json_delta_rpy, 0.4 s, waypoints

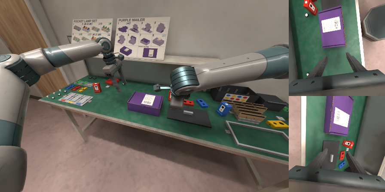R 591 -66 165, 64 -7 -77, 76 -8 64, 80. L 679 276 174, 15 -19 -97, -98 8 -17, 80. Base. Camera 142 18 492, 81 16 -57, 19 -98 0

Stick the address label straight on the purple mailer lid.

{"right": {"position": {"x": -0.3, "y": 0.1, "z": 0.1}, "rotation": {"roll": 0.0, "pitch": -0.1, "yaw": 0.1}}, "left": {"position": {"x": 0.6, "y": -2.1, "z": 0.8}, "rotation": {"roll": -0.7, "pitch": -0.2, "yaw": 0.1}}, "base": {"forward": 0.1, "left": 0.1, "turn_left": 0.0}}
